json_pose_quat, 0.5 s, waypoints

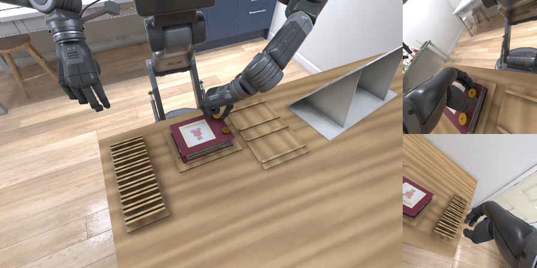R 422 -288 198, 0 0 -100, 100 1 0, 10, tips 15 34 124, 24 59 125, 7 59 125, -10 40 66, -22 39 60. L 432 16 60, -1 0 -100, 60 80 -1, 24, tips 16 -27 124, 24 -66 125, 7 -67 125, -10 -43 56, -22 -42 51. Base. Camera 863 -176 556, -59 19 -79, 31 95 0
{"right": {"position": [0.422, -0.288, 0.198], "rotation": [0.001, -0.703, -0.711, 0.000], "gripper": 0.010, "thumb": [0.015, 0.034, 0.124], "index": [0.024, 0.059, 0.125], "middle": [0.007, 0.059, 0.125], "ring": [-0.010, 0.040, 0.066], "little": [-0.022, 0.039, 0.060]}, "left": {"position": [0.432, 0.016, 0.060], "rotation": [0.004, -0.318, -0.948, 0.004], "gripper": 0.024, "thumb": [0.016, -0.027, 0.124], "index": [0.024, -0.066, 0.125], "middle": [0.007, -0.067, 0.125], "ring": [-0.010, -0.043, 0.056], "little": [-0.022, -0.042, 0.051]}, "base": [0.000, 0.000, 0.000]}

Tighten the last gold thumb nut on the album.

{"right": {"position": [0.422, -0.289, 0.197], "rotation": [0.000, -0.703, -0.711, 0.000], "thumb": [0.016, 0.034, 0.125], "middle": [0.007, 0.060, 0.125], "little": [-0.021, 0.039, 0.059]}, "left": {"rotation": [0.000, 0.092, -0.996, 0.005], "gripper": 0.026, "thumb": [0.016, -0.026, 0.124], "index": [0.024, -0.067, 0.125], "middle": [0.007, -0.068, 0.125], "ring": [-0.010, -0.040, 0.063], "little": [-0.021, -0.040, 0.057]}}
